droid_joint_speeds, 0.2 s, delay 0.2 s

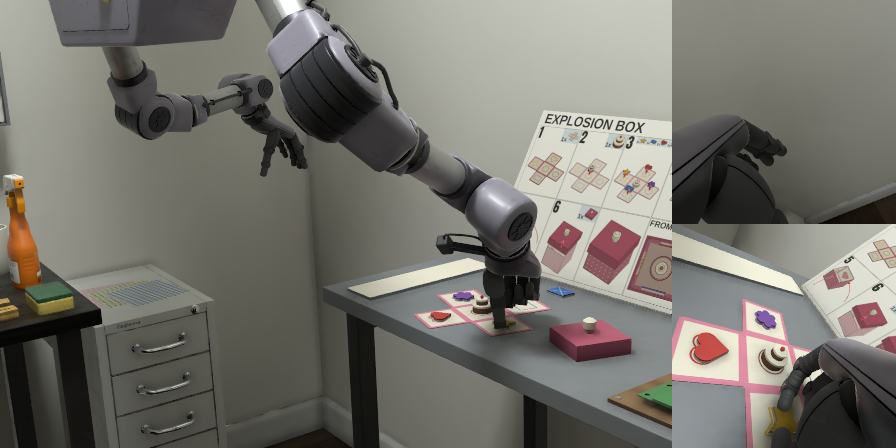R joints -35 50 100 72 -30 -41, 280 -456 2, 0 0 -100, 86 51 0, 6, tips 15 30 109, 22 59 110, 5 44 67, -12 41 60, -27 38 54. L joints 21 20 76 22 -61 -6, 593 425 107, 0 0 -100, -100 0 0, 96, tips 15 12 123, 26 -105 124, 5 -106 125, -16 -106 122, -40 -102 103. Torso joints 622. Base. Camera -744 -1241 478, 65 72 -24, 73 -68 -5

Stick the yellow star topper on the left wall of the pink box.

[-0.03, 0.04, 0.03, 0.00, 0.02, 0.04, 0.92, -0.005, -0.029, 0.006, 0.000, 0.014, 0.001, 0.000, 0.000, 0.000, 0.000, 0.000, 0.000, 0.000, 0.000, 0.000, 0.00, 0.00, 0.01, 0.00, 0.00, 0.00, 0.00, 0.000, 0.000, 0.000, 0.000, 0.000, 0.000, 0.000, 0.000, 0.000, 0.000, 0.000, 0.000, 0.000, 0.000, 0.000, -0.001, 0.000, 0.000, 0.00]
